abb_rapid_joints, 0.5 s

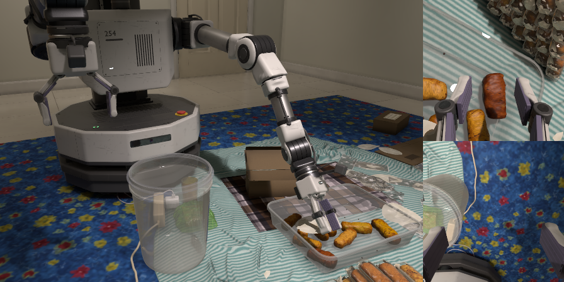R joints 129 -1 63 0 -66 1, 678 -248 434, 0 0 -100, 0 -100 0, 96. L joints 89 6 58 -25 16 -137, 780 302 97, 71 -2 -70, 25 -92 29, 48. Torso joints 22. Camera 1297 -309 611, -83 43 -35, 46 89 0
T_ROB_R: MoveAbsJ [129.1,-1.0,62.6,-0.1,-66.5,0.8], vmax, fine, tool0;
T_ROB_R: g_MoveTo 96.0;
T_ROB_L: MoveAbsJ [88.6,6.4,58.3,-24.5,16.2,-137.4], vmax, fine, tool0;
T_ROB_L: g_MoveTo 48.1;
Set_torso [21.7];

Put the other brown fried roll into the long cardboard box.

T_ROB_R: MoveAbsJ [129.1,-1.0,62.5,-0.1,-66.6,0.8], vmax, fine, tool0;
T_ROB_L: MoveAbsJ [85.8,5.7,53.6,-26.1,16.1,-136.9], vmax, fine, tool0;
